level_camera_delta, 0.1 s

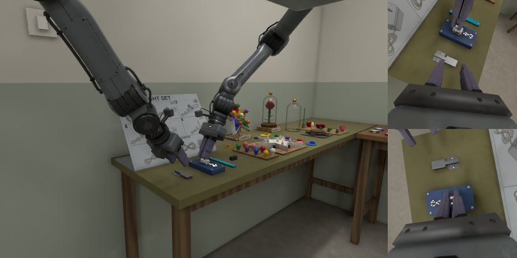R 35 268 871, -38 87 -32, -64 1 77, 10. L -49 247 748, 39 74 55, 82 0 -57, 40. Base. Camera 321, 0 19 98, 100 0 0

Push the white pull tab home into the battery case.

R500500500500500500506 L500500500 B500500500
